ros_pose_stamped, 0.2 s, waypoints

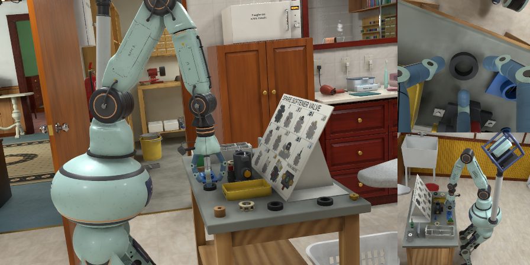R 266 -99 34, 0 0 -100, 18 98 0, 57, tips 0 -36 147, 31 18 147, -31 18 147. Base. Camera 99 -1384 449, 11 97 -19, 99 -13 -9
pose: {position: {x: 0.2662, y: -0.0988, z: 0.0338}, orientation: {x: -0.090, y: -0.996, z: 0.000, w: 0.001}}
gripper: {position: 0.0566}
thumb: {thumb_x: 0.0000, thumb_y: -0.0361, thumb_z: 0.1469}
index: {index_x: 0.0315, index_y: 0.0184, index_z: 0.1469}
middle: {middle_x: -0.0315, middle_y: 0.0180, middle_z: 0.1468}
base: {forward: 0.0000, left: 0.0000, turn_left: 0.000}

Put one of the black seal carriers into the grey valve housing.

pose: {position: {x: 0.2662, y: -0.0988, z: 0.0218}, orientation: {x: -0.090, y: -0.996, z: 0.000, w: 0.000}}
thumb: {thumb_x: 0.0000, thumb_y: -0.0360, thumb_z: 0.1470}
index: {index_x: 0.0317, index_y: 0.0188, index_z: 0.1466}
middle: {middle_x: -0.0321, middle_y: 0.0182, middle_z: 0.1467}
base: {forward: -0.0001, left: 0.0000, turn_left: 0.000}
